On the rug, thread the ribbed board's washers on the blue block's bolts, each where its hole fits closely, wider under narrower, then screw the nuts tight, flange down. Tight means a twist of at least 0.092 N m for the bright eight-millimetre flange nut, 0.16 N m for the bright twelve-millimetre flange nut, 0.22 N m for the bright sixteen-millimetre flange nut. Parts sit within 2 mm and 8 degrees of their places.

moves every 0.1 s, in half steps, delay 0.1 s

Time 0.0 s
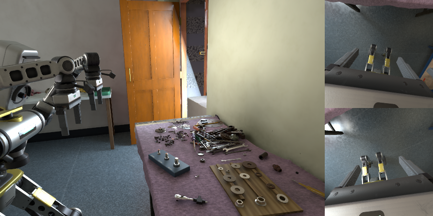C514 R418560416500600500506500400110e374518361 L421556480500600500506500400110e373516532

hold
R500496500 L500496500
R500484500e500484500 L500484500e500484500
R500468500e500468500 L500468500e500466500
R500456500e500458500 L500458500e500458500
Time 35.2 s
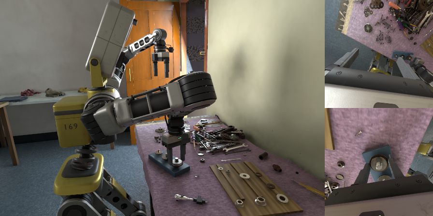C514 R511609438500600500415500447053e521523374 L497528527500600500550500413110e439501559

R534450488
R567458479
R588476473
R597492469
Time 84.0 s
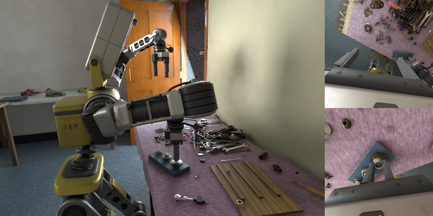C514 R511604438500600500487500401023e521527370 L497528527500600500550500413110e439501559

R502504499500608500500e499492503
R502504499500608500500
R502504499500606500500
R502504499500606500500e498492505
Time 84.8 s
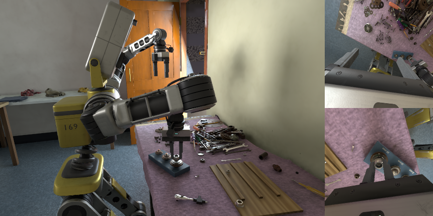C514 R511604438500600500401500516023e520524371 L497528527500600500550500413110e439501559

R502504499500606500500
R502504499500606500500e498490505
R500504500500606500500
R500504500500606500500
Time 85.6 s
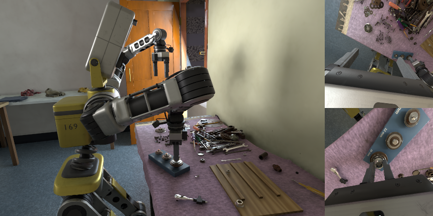C514 R511604438500600500520500598023e519520373 L497528527500600500550500413110e439501559

R500504500500606500500
R500504500500600500500
R500504500500562500500
R500504500500522500500
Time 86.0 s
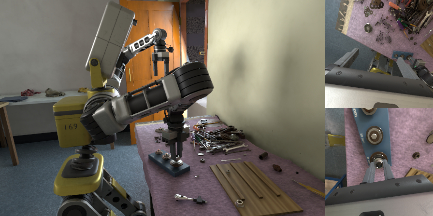C514 R511604438500600500583500556023e519517374 L497528527500600500550500413110e439501559

hold
hold
R500504500500500500511
hold
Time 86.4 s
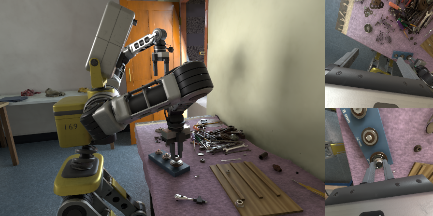C514 R511604438500600500588500548023e519517374 L497528527500600500550500413110e439501559

hold
hold
R500500500500494500500
R500500500500456500500
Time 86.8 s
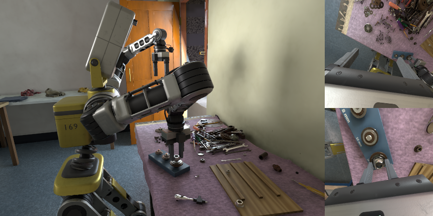C514 R511605438500600500588500548034e519517374 L497528527500600500550500413110e439501559

R502498499500416500500e502506495
R502498499500398500500
R500500500500394500500
R500500500500394500500
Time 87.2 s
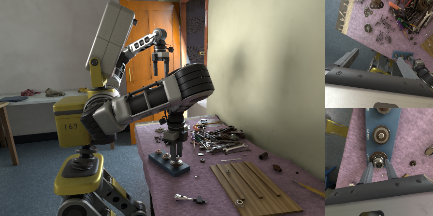C514 R511605438500600500552500586034e519518373 L497528527500600500550500413110e439501559

R500500500500394500500e501508497
R500500500500394500500
R500500500500394500500
R500500500500394500500
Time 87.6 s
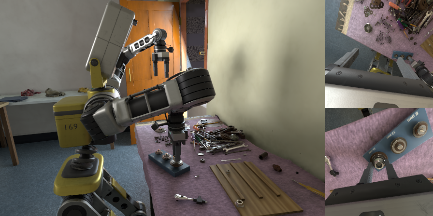C514 R511605438500600500474500596034e520521372 L497528527500600500550500413110e439501559

R500500500500396500500e501506497
R500500500500396500500
R500500500500394500500
R500500500500394500500e503508497
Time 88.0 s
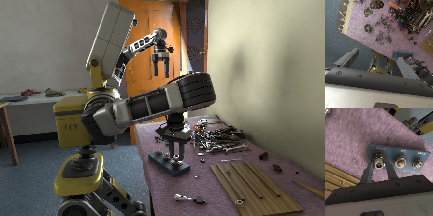C514 R511605438500600500412500548034e520523371 L497528527500600500550500413110e439501559

R500500500500394500500
R500498500500394500500
R500500500500394500500e500506496
R500500500500394500500
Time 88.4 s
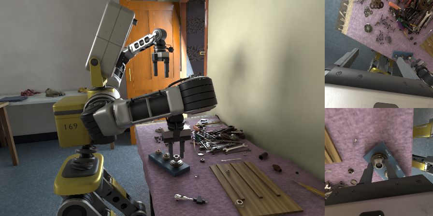C514 R511604438500600500405500470034e521525371 L497528527500600500550500413110e439501559

R500500500500394500500
R500500500500394500500
R500500500498394501500e502502504
R500500500498396501500
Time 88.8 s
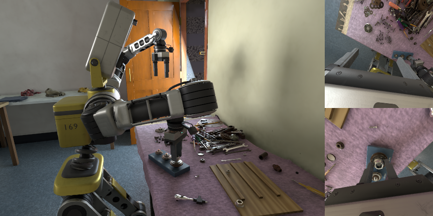C514 R511604438500600500456501410034e521527370 L497528527500600500550500413110e439501559

R500500500500396500500
R500500500500394500500
R500498500500394500500e500502500
R500500500500394500500
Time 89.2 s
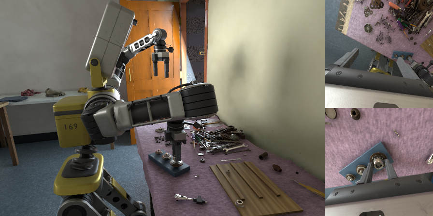C514 R511604438500600500534500406034e521529370 L497528527500600500550500413110e439501559

R500500500500402500500
R500500500500440500500
R500500500500478500500
hold
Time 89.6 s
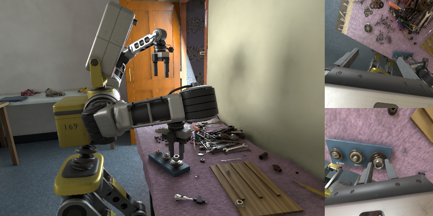C514 R511604438500600500584500446034e521530369 L497528527500600500550500413110e439501559

R500500500500500500466
hold
hold
hold
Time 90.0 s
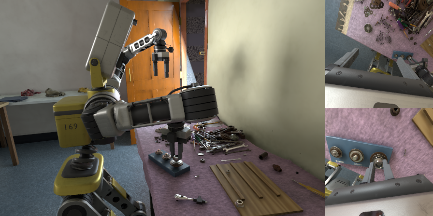C514 R511604438500600500586500448023e522530369 L497528527500600500550500413110e439501559

R502500499500508500500
R502500499500546500500e498490501
R502500499500586500500
R502500499500604500500
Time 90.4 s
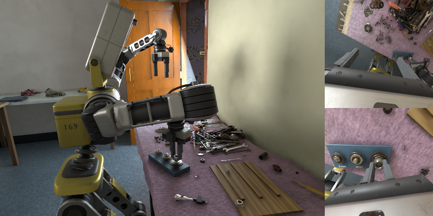C514 R511604438500600500571500430023e521529369 L497528527500600500550500413110e439501559

R502500499500608500500
R502500499500608500500e498490501
R502500499500608500500
R502500499500608500500
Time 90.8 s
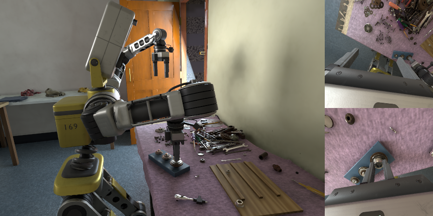C514 R511604438500600500499500400023e521528370 L497528527500600500550500413110e439501559

R502500499500608500500e498490501
R502500499500608500500
R502500499500608500500
R502500499500608500500e498490505
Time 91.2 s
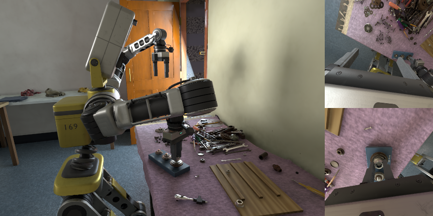C514 R511604438500600500434500425023e521526370 L497528527500600500550500413110e439501559

R502500499500608500500
R502500499500606500500
R502500499500608500500e497488503
R502500499500608500500
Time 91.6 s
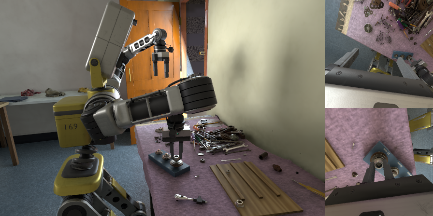C514 R511605438500600500400500496023e521525371 L497528527500600500550500413110e439501559

R502500499500608500500
R502500499500608500500
R500500500500608500500e497486503
R500500500500606500500
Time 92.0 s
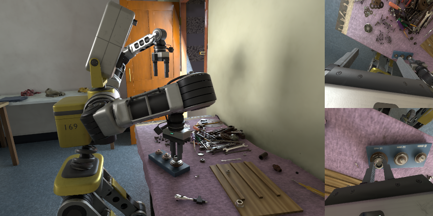C514 R511605438500600500436500577023e520523372 L497528527500600500550500413110e439501559

R500500500500606500500
R500500500500606500500
R500500500500606500500e496484506
R500498500500606500500
